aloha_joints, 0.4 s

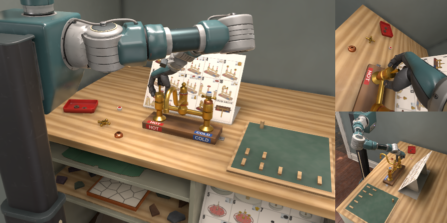R joints 99 63 -120 104 114 -38 -42, 494 -184 1001, -1 -1 -100, 39 92 -1, 42, tips 15 18 125, 24 76 126, 7 75 125, -10 40 66, -21 39 60. Torso joints 804. Base. Camera -636 -498 1512, 87 22 -45, 25 -97 2
[1.722, 1.094, -2.086, 1.822, 1.987, -0.655, -0.730, 0.44, 0.015, 0.018, 0.125, 0.024, 0.076, 0.126, 0.007, 0.075, 0.125, -0.010, 0.040, 0.066, -0.021, 0.039, 0.060, 0.804, 0.000, 0.000, 0.000]

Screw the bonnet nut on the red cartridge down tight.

[1.533, 0.926, -1.836, 1.517, 2.237, -1.205, -1.565, 0.44, 0.015, 0.018, 0.125, 0.024, 0.076, 0.126, 0.007, 0.075, 0.125, -0.010, 0.040, 0.066, -0.021, 0.039, 0.060, 0.805, 0.000, 0.000, 0.000]
